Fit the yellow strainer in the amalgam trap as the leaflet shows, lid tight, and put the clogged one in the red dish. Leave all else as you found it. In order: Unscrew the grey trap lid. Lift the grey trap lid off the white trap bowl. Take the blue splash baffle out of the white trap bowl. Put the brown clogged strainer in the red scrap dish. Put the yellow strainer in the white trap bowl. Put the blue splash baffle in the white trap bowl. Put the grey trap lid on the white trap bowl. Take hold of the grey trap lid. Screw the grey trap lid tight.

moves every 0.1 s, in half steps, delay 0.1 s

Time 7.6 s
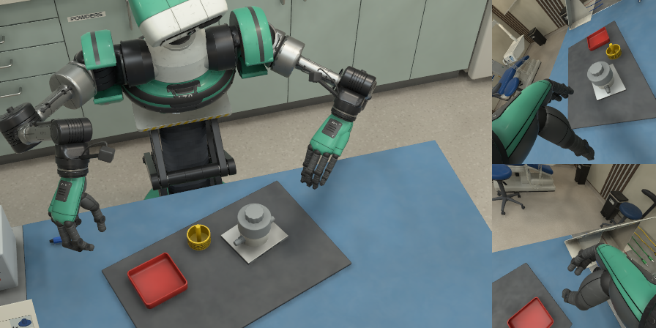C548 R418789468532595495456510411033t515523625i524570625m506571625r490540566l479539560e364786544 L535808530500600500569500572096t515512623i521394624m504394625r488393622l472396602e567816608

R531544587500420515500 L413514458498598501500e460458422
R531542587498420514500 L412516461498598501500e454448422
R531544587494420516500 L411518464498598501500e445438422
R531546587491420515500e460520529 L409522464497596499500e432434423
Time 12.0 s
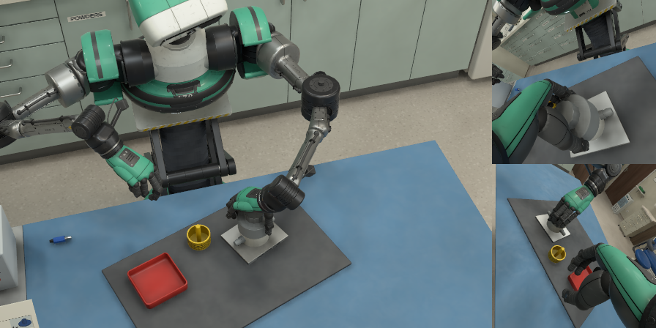C548 R435817521500600500591500458033t515523625i524570625m506571625r490540566l479539560e341801560 L499839516500600500577499437077t510500625i523405627m505410625r488408622l472407608e542794575

L498506496501390502500t510455495e583500572
L501504497501386502500
L502502499501386502500
L502502499501390502500e546470567
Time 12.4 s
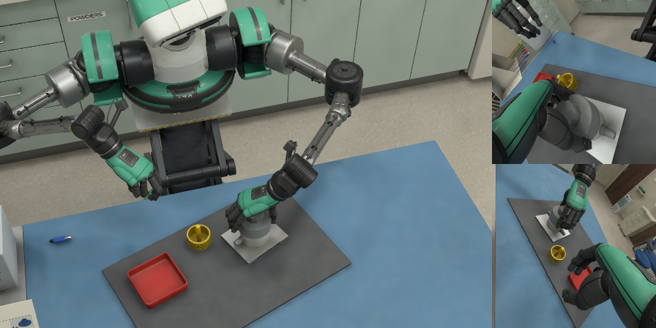C548 R434817521500600500590500457033t515523625i524570625m506571625r490540566l479539560e341801560 L498839515501600500600499507077t516500625i522404627m504411625r488408622l472407608e558793588

L502502499499400503500
L503502501498406501500
L503504501501410502500
L501504502501412502500
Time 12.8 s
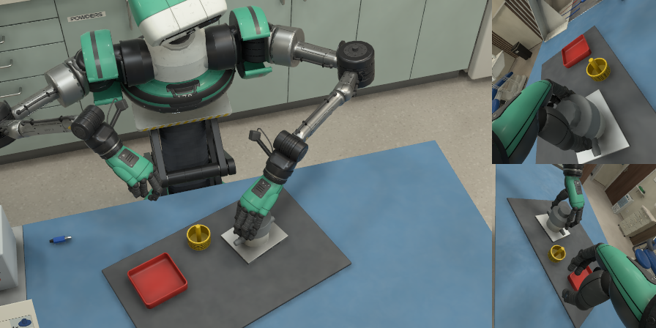C548 R434817521500600500591500457033t515523625i524570625m506571625r490540566l479539560e341801561 L498838515501600500568499573077t516500625i522404627m504411625r488408622l472407608e565786599

L502504504500410500500i497518502e491486491
L502504504500402500500
L502504504500392500500
L502504504502388499500
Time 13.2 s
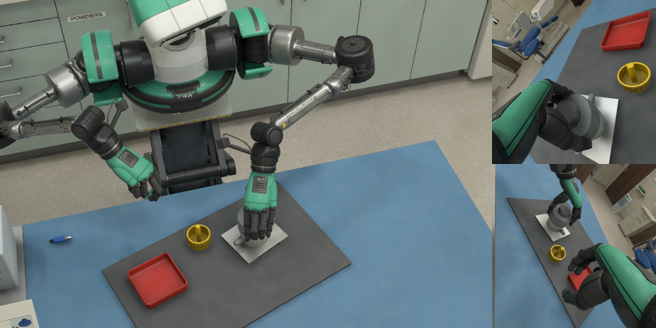C548 R434817520500600500590500457033t515523625i524570625m506571625r490540566l479539560e341801560 L498838514500600500507500600077t517499625i521403627m504410625r488408622l472407608e563782598

L502506504502388499500e433478430
L502506504502386499500t502456495i499520502e422474430
L502504504502386499500
L500506504502386499500e416486441
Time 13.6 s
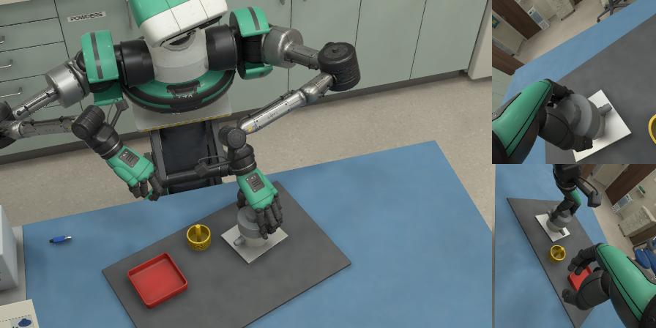C548 R434817521500600500591500457033t515523625i524570625m506571625r490540566l479539560e341801560 L498838514499600500431500572077t518499625i521403627m504410625r488408622l472407608e550777584

Re500500500 L500506504502390499500e409466454
L498506505502400499500e408458467
L498504505502414499500e429480475
L498504505501434502500
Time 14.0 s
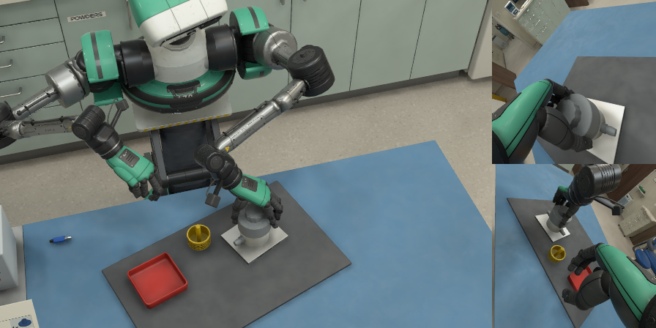C548 R435817521500600500591500458033t515523625i524570625m506571625r490540566l479539560e341801560 L499838514500600499400500501077t517499625i521403627m504410625r488408622l472407608e531771574

L497504503501458502500
L497504503500480500500t501456495i498519502
hold
hold
